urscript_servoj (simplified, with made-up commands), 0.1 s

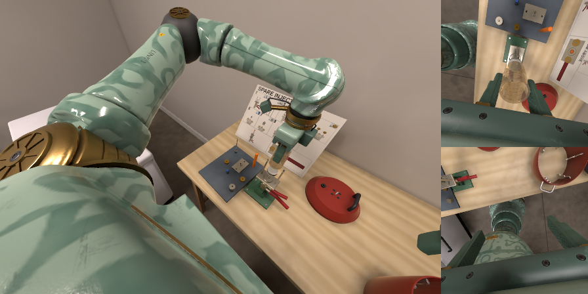R joints 145 42 -105 129 161 -101 111, 305 -150 430, 0 0 -100, 0 -100 0, 110. L joints 114 32 -107 108 130 -95 12, 440 123 283, 0 1 -100, 100 0 0, 42. Torso joints 347. Base. Camera 118 55 621, 47 47 -75, 71 -70 0
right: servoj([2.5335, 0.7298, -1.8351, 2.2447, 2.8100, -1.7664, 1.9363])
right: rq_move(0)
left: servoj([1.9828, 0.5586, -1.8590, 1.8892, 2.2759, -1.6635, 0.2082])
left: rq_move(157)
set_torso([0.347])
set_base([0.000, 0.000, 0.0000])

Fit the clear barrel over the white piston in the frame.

right: servoj([2.5343, 0.7313, -1.8349, 2.2460, 2.8104, -1.7666, 1.9365])
left: servoj([1.9282, 0.5681, -1.8644, 1.8977, 2.2041, -1.6223, 0.2001])
left: rq_move(172)
set_base([0.000, 0.000, 0.0001])
